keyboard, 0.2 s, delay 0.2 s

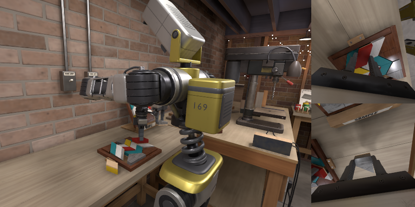R 41 327 1050, 0 100 0, 62 0 79, 49. L -67 373 854, 0 100 0, 23 0 -97, 33. Base. Camera 439, 1 20 98, 100 -4 0

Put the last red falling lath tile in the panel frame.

R> x5 L> a1 f8 x5
